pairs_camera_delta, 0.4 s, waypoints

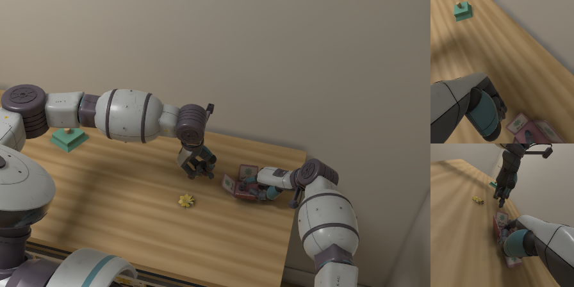R 152 174 1616, -14 64 76, -72 -59 36, 0, tips 44 96 117, 40 135 149, 7 49 80. L -17 98 1607, 58 65 49, 75 -20 -63, 0, tips 30 -55 100, 26 -60 154, 8 -54 93. Base. Camera 2055, 3 -72 -69

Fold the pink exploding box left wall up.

R: position x=-11 y=+2 z=+3 rotation rx=-0.7 ry=+0.2 rz=-0.7 thumb thumb_x=+0 thumb_y=+0 thumb_z=+0 index index_x=+1 index_y=-2 index_z=+1 middle middle_x=+0 middle_y=+0 middle_z=+0 | L: position x=-8 y=+15 z=+18 rotation rx=-0.2 ry=-0.2 rz=+0.5 thumb thumb_x=+1 thumb_y=+0 thumb_z=+0 index index_x=+0 index_y=+1 index_z=+0 middle middle_x=+0 middle_y=+0 middle_z=+0
